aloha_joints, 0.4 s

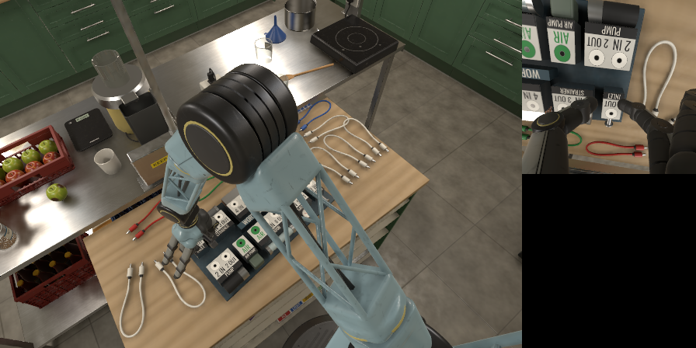R joints 5 39 9 117 -16 24 -70, 646 24 121, 3 -1 -100, 6 100 0, 32, tips 0 -31 176, 30 121 160, 0 24 178, -30 121 160. Torso joints 654. Base. Camera 194 151 1087, 40 -38 -83, -76 -65 -7
[0.086, 0.680, 0.160, 2.036, -0.271, 0.413, -1.230, 0.21, 0.000, -0.031, 0.176, 0.030, 0.121, 0.160, 0.000, 0.024, 0.178, -0.030, 0.121, 0.160, 0.654, 0.000, 0.000, 0.000]

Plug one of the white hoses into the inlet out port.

[-0.089, 0.771, 0.141, 1.854, -0.261, 0.474, -1.094, 0.13, 0.000, -0.023, 0.174, 0.030, 0.124, 0.158, 0.000, 0.014, 0.175, -0.030, 0.124, 0.158, 0.654, 0.000, 0.000, 0.000]
